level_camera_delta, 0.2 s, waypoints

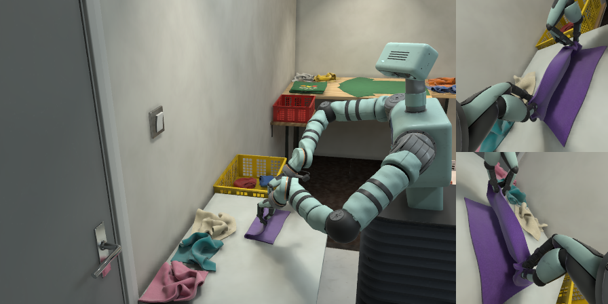R 160 820 1573, -9 100 -1, -99 -9 -13, 0, tips 10 25 104, 17 36 103, 6 39 106. L 110 810 1386, -4 100 4, 74 5 -67, 0, tips 18 -51 98, 19 -63 108, 4 -37 102. Base. Camera 997, -1 36 93, 100 3 0

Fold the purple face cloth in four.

R504506498500500500501t505521492i499490495m498492495 L506507498500500500500t497495497i500511498m500502499 B500500500
